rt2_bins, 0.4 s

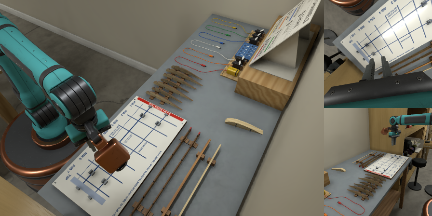R 637 -298 189, 0 0 -100, 65 76 0, 20. Camera 953 -601 823, -19 60 -77, 97 26 -4

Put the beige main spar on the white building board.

0 169 140 103 127 129 68 209
